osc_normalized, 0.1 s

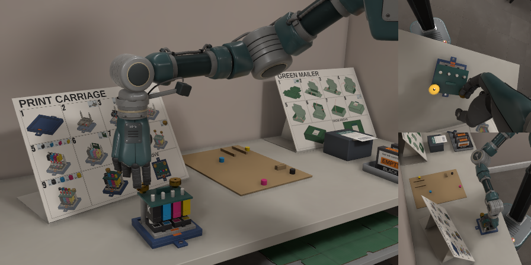R 527 -11 128, 31 -51 -80, -41 69 -60, 29, tips 15 23 124, 23 67 125, 6 68 124, -10 40 66, -21 39 59. Base. Camera 54 692 445, 42 -87 -26, -90 -44 1

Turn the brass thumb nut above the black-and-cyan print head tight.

[-0.017, -0.002, 0.000, -0.001, -0.003, -0.327, 0.28, 0.000, 0.000, 0.000, 0.000, 0.000, 0.000, 0.000, 0.000, 0.000, 0.000, 0.000, 0.000, 0.000, 0.000, 0.000, 0.000, 0.000, 0.000]
